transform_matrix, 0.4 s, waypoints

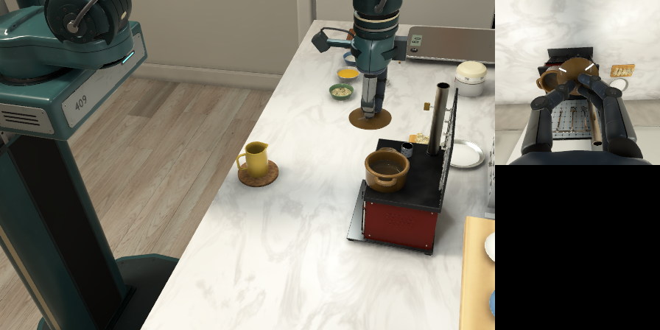R 602 72 984, 0 1 -100, 0 100 1, 2, tips 0 -10 122, 10 8 123, -10 5 123. Camera 689 -603 1436, -32 70 -63, 94 33 -10
matrix: -1.000 -0.004 -0.001 0.602 -0.004 1.000 0.005 0.072 0.001 0.005 -1.000 0.984; gripper: 0.002; thumb: 0.000 -0.010 0.122; index: 0.010 0.008 0.123; middle: -0.010 0.005 0.123

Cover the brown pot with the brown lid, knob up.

matrix: -1.000 -0.016 0.003 0.632 -0.016 1.000 -0.005 0.027 -0.003 -0.005 -1.000 0.989; gripper: 0.000; thumb: 0.000 0.000 0.118; index: 0.010 -0.001 0.119; middle: -0.010 -0.001 0.120
